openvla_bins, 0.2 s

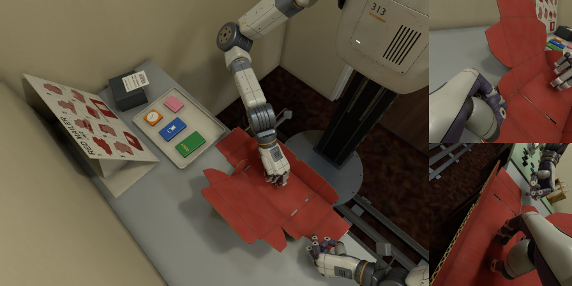R 191 107 933, -8 59 81, 57 69 -44, 29, tips 15 24 124, 23 66 125, 6 70 125, -10 40 66, -21 39 60. L 292 273 813, -11 -36 93, 97 -25 2, 0, tips 21 -44 81, 17 -48 125, 6 -43 75, -10 -40 67, -22 -39 60. Base. Camera 1725, -8 -47 -88

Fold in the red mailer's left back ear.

128 128 128 128 128 128 88 128 128 128 128 130 128 128 128 128 128 128 128 128 128 128 128 128 128 128 128 128 0 128 128 128 128 128 128 128 128 128 128 128 128 128 128 128 128 128 128
